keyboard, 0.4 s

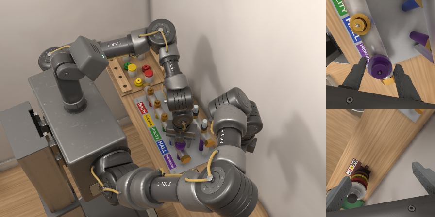R 207 1035 564, 0 100 0, 34 0 94, 110. L 57 1302 774, 1 100 0, 98 -1 -19, 49. Base. Camera 1422, -1 81 59, 100 1 0

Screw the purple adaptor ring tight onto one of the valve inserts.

L> q35 x19
